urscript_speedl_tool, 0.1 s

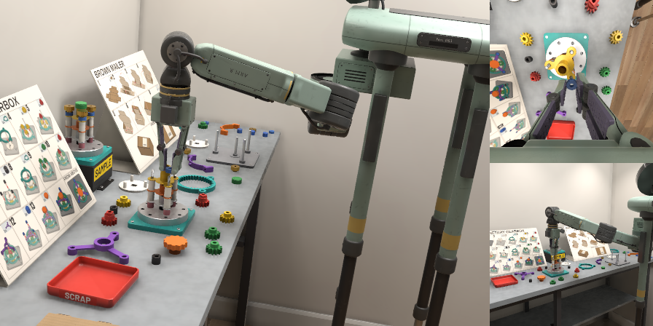R -115 450 1320, 0 100 0, 99 0 -16, 17. Base. Camera 600, 3 31 95, 99 -10 0

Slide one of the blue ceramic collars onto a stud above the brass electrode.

speedl(in_tool([0.004, -0.001, 0.044, 0.00, 0.00, 0.00]), a=5)
rq_move(229)
set_base([0.000, 0.000, 0.00])
